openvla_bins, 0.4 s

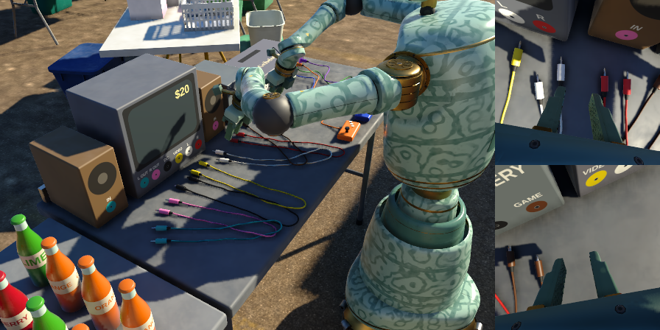R 93 -241 1568, -23 61 76, 69 -45 56, 32. L -48 -101 1384, -27 63 73, 53 -53 66, 32. Base. Camera 804, -4 -81 -59

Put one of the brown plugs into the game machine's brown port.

106 158 89 128 132 132 75 128 128 128 128 128 128 75 128 128 128
